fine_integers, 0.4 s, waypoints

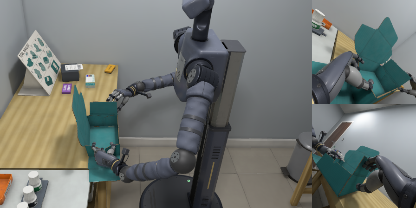R 420 -114 914, 54 62 -57, 37 43 82, 57, tips 15 11 125, 21 82 125, 4 83 125, -12 83 122, -27 82 111. L 471 145 878, 6 -99 -10, -99 -5 -10, 42, tips 21 -8 122, 15 -87 125, 6 -44 74, -10 -40 66, -21 -39 60. Base. Camera 396 1326 1880, -11 -83 -54, -99 9 7
41998,-11409,91449,8846,23625,12351,5687,1492,1067,12456,2108,8212,12474,400,8296,12531,-1248,8321,12200,-2668,8175,11111,47092,14529,87839,12745,-13334,12705,4165,2113,-841,12178,1495,-8662,12529,621,-4350,7406,-970,-4017,6608,-2105,-3900,5959,0,0,0

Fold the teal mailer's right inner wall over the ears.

42210,-11414,91243,8862,23653,12335,5829,1507,993,12449,2174,8473,12535,398,8291,12529,-1251,8303,12199,-2775,8535,10998,46718,14448,85920,12902,-13408,12592,5210,-490,26,11776,1025,-8961,12435,619,-4396,7457,-975,-4027,6566,-2121,-3941,5913,2,0,1
